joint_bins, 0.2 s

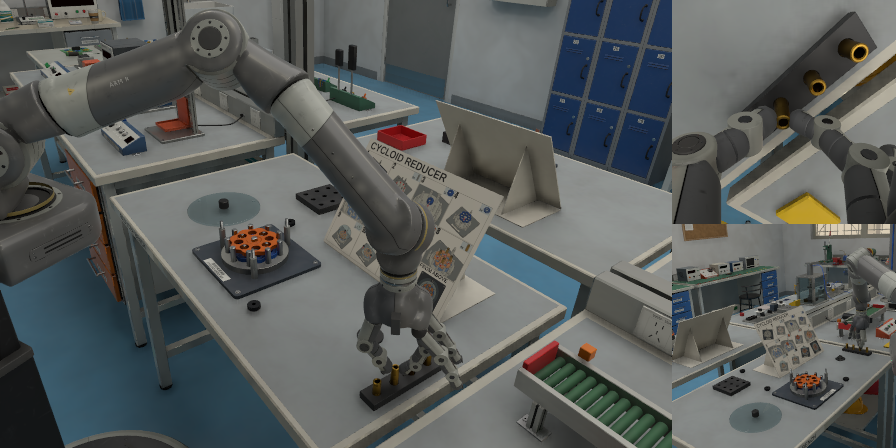R joints 48 64 -36 78 29 57 -41, 287 -626 60, 2 -5 -100, 34 -94 6, 9, tips 0 -18 176, 30 106 172, 0 14 178, -30 104 172. Torso joints 833. Base. Camera -371 -853 722, 77 41 -48, 48 -88 2

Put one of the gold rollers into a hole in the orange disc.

125 118 124 131 121 136 128 0 128 128 128 128 129 127 128 128 128 128 125 129 128 128 128 128
